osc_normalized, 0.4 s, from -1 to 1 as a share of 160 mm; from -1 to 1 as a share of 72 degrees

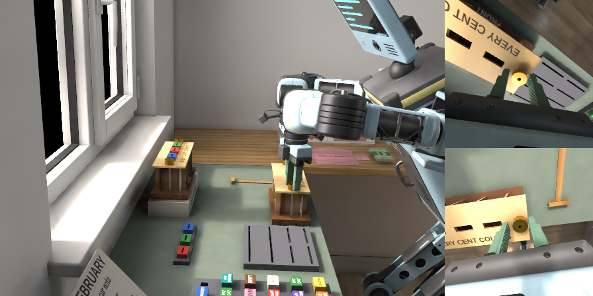R 431 -124 124, 0 0 -100, 9 -100 0, 36. L 431 101 124, 1 0 -100, -36 93 0, 37. Base. Camera 572 1526 634, 4 -96 -28, -100 -5 2

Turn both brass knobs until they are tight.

[-0.002, 0.000, 0.002, 0.000, 0.000, 0.619, 0.34, -0.002, 0.002, 0.002, -0.003, 0.002, 0.617, 0.34, 0.000, 0.000, 0.000]
